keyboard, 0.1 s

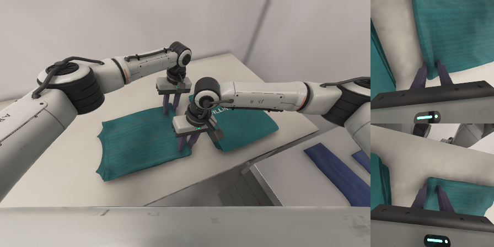R -3 472 226, -21 97 -8, -91 -23 -35, 32. L -74 472 409, -22 97 -8, -91 -23 -35, 31. Base. Head 0 54. Camera 1290, 0 81 58, 100 0 0

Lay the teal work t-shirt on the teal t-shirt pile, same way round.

R> a2 s1 j1 x10 L> a3 r1 s1 k1 j1 x10
